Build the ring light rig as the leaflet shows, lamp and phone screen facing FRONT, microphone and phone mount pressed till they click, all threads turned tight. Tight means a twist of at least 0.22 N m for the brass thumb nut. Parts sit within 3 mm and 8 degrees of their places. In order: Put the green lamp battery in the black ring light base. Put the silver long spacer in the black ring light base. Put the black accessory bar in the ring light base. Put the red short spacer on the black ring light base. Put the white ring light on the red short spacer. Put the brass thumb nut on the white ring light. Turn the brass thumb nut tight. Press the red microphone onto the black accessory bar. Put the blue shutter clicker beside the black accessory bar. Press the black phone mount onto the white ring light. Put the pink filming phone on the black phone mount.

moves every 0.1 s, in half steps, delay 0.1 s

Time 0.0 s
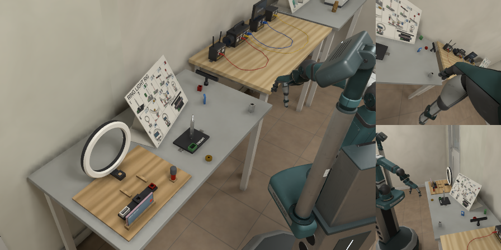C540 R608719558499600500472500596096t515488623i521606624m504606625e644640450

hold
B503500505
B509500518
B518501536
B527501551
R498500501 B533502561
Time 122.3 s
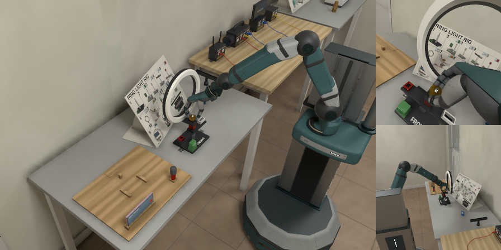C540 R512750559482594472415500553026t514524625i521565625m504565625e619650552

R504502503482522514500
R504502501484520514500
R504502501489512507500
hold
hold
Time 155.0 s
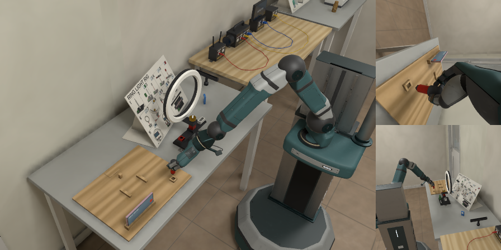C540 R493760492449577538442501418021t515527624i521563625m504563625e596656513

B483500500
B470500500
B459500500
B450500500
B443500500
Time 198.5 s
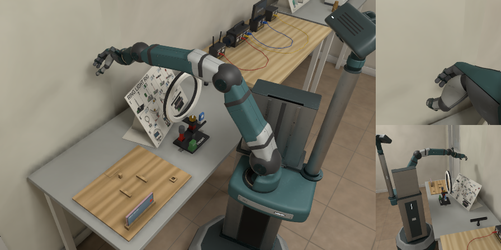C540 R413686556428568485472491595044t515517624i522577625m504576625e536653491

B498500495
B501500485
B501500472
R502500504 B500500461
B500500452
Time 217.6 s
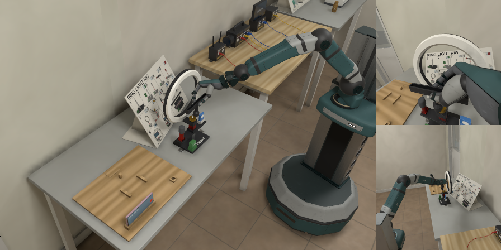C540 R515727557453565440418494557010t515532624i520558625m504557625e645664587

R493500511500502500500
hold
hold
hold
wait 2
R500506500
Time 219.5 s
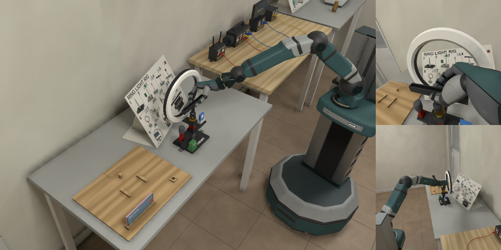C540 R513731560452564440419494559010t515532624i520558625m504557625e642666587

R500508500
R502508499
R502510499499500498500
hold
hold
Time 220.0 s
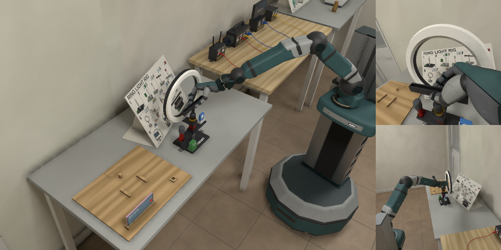C540 R513732560452564440420495559010t515532624i520558625m504558625e642667587

R500510500t503525490i500483493m501491496
R500512500t503530487i500480491m501490495
R500516500t503531487m501489495
R499520498i496481491
R499524496t499532486i492485493
R499526496i493483492
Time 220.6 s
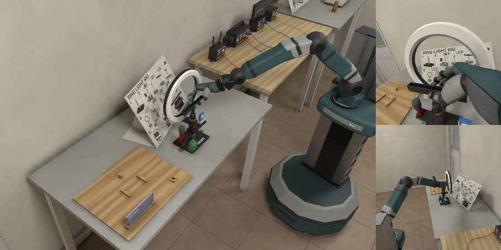C540 R513733560451564440420494559010t518533624i523558625m504558625e642667587

R497530499t500530487i497480491
R497528499t501530486i497479490
R497518499
R497508499
R497498499
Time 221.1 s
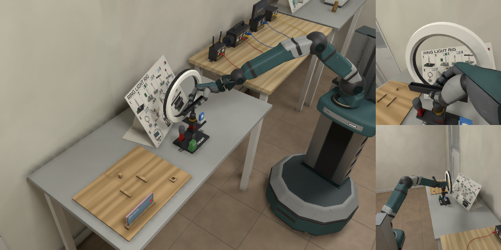C540 R513733560451564440420494559009t518534623i520558625m504558625e642667587

R497492499
R497490499
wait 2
Rt503523491i500484494m500491496
Rt501508498i500494498m500497499
Rt500499500i500501500m500501500
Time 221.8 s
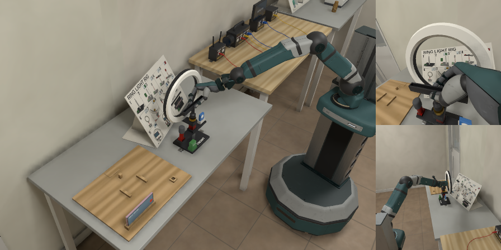C540 R513733560453565440419496559011t516533624i520559625m503559626e642667587

Rt500497500i500503500m501503500
Rt501496500i500505500m500505500
Rt501493500i500509500m500510500
Rt500494500i501507500m500507500
Rt499497500
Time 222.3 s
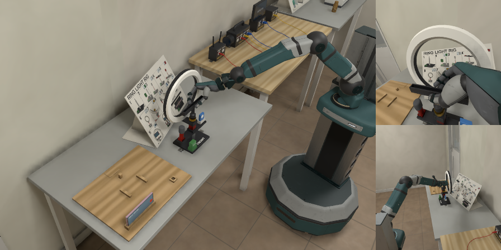C540 R513732560452564440420495559025t516527624i520566625m504567626e642667587

R502496499i501501500
R503480501
R507464502
R531466504
R557480506
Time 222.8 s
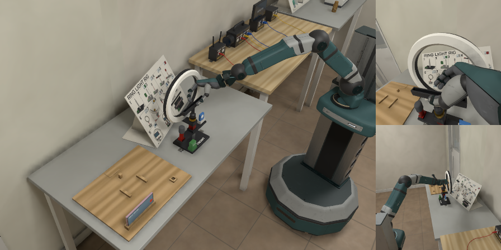C540 R515727560452564440420495559029t515525624i521568625m504568626e646663588

R559490507
R544498506
R524502502
hold
hold
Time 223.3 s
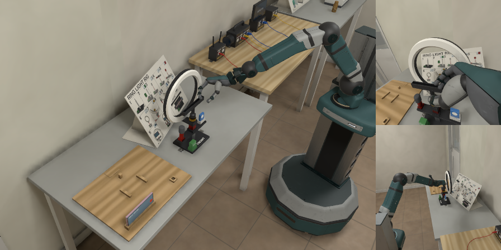C540 R525725562452564440420495559029t515525624i521568625m504568626e653657589

hold
B500500501
B500500511
B500500528
R501500497 B500500546
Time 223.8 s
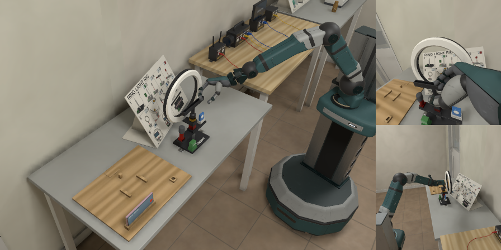C540 R526725558454564439418495558029t515525624i521568625m504568626e653657588

R501500496 B500500555
B500500555
B500500546
R500500502 B500500530
R500500502 B501500512
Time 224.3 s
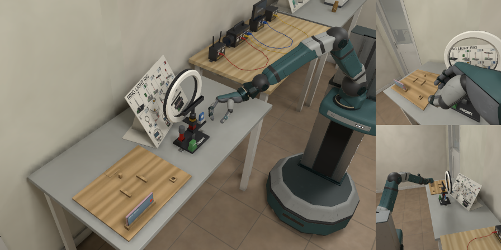C540 R538725524465564432409495542029t515525624i521568625m504568626e657657577

R498500504 B505500501
B511500498
B518500499
B525500499
B532500499
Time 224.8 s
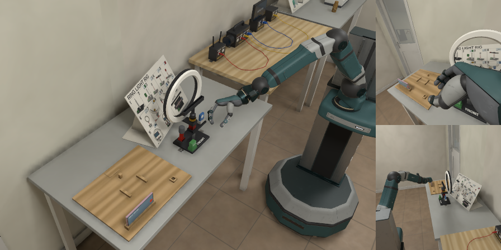C540 R535725519466564432409495541029t515525624i521568625m504568626e655657573

B538500500
B544500500
B550500500
B555500499
B559500499
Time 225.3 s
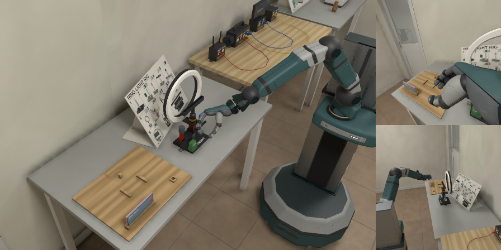C540 R522725500466564432409495541029t515525624i521568625m504568626e643657556

B562500500
B566500500
B569500499
B572500499
B574500499
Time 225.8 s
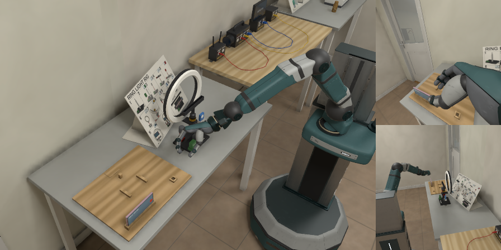C540 R501725473465564432409495542029t515525624i521568625m504568626e623657529

B575500500
B574500500
B574500499
B574500499
B573500499
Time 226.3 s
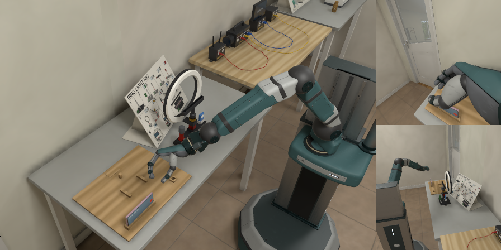C540 R477725442465564432409495542029t515525624i521568625m504568626e599657497

B570500500
B567500499
B563500499
B559500499
B555500500
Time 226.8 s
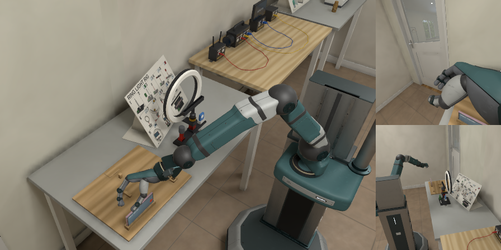C540 R454726411465565432409495542029t515525624i521568625m504568626e574657463

B550500500
B545500500
B539500500
B533500500
B526500500
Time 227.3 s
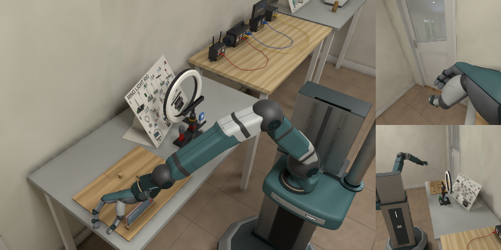C540 R441726394465565432409495542029t515525624i521568625m504568626e562657447

B519500500
B512500500
B506500500
hold
hold
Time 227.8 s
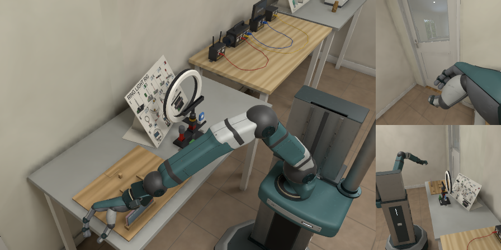C540 R436725388465565432409495542029t515525624i521568625m504568626e556657440

R505510522500502500500
R510522543502506500500
R516534564504508499500
R522540576504510499500
R525544584504510499500
